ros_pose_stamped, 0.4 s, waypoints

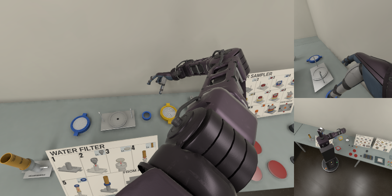R 375 -482 1074, 12 68 -73, 98 -18 0, 78, tips 12 -6 105, 20 84 106, 5 84 105, -8 34 55, -18 34 49. Base. Head -52 53. Camera 96 -63 1641, 38 -47 -80, -78 -62 0
pose: {position: {x: 0.3751, y: -0.4819, z: 1.0739}, orientation: {x: -0.713, y: -0.596, z: -0.283, w: 0.237}}
gripper: {position: 0.0775}
thumb: {thumb_x: 0.0122, thumb_y: -0.0060, thumb_z: 0.1045}
index: {index_x: 0.0198, index_y: 0.0840, index_z: 0.1057}
middle: {middle_x: 0.0053, middle_y: 0.0842, middle_z: 0.1051}
ring: {ring_x: -0.0085, ring_y: 0.0337, ring_z: 0.0554}
little: {little_x: -0.0185, little_y: 0.0336, little_z: 0.0491}
base: {forward: 0.0000, left: 0.0000, turn_left: 0.000}
head: {pan: -0.901, tilt: 0.920}

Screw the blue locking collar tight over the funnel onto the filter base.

pose: {position: {x: 0.3752, y: -0.4816, z: 0.9664}, orientation: {x: -0.713, y: -0.596, z: -0.283, w: 0.237}}
gripper: {position: 0.0774}
thumb: {thumb_x: 0.0122, thumb_y: -0.0061, thumb_z: 0.1046}
index: {index_x: 0.0196, index_y: 0.0836, index_z: 0.1054}
middle: {middle_x: 0.0052, middle_y: 0.0844, middle_z: 0.1051}
ring: {ring_x: -0.0085, ring_y: 0.0337, ring_z: 0.0559}
little: {little_x: -0.0182, little_y: 0.0339, little_z: 0.0486}
